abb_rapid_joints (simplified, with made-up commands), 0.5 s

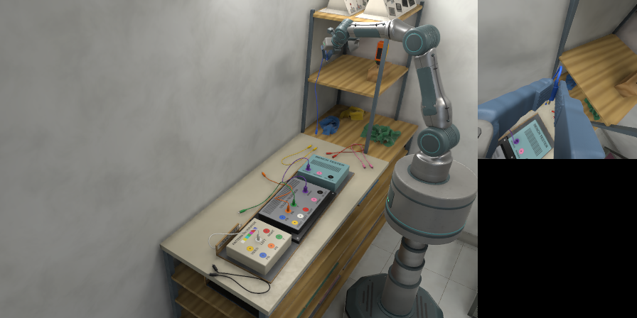R joints 35 19 83 -28 41 -135, 560 -469 612, 32 -61 -72, -90 -44 -3, 8. Torso joints 337. Base. Camera 372 1615 1325, 26 -79 -55, -95 -30 -2
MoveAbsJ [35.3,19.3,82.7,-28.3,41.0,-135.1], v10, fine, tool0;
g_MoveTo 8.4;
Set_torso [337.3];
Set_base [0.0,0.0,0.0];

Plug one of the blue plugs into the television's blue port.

g_MoveTo 6.4;
Set_base [-0.1,-0.2,0.0];
